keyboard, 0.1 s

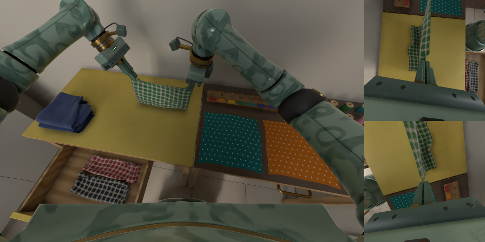R 34 361 376, -16 98 13, 22 -9 97, 2. L -188 352 426, 46 88 -13, -33 4 -94, 2. Base. Head 0 58. Camera 1306, 0 85 53, 100 0 0

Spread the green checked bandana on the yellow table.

R> a2 f8 s9 i1 x2 L> a2 f8 s9 e1 j1 x2
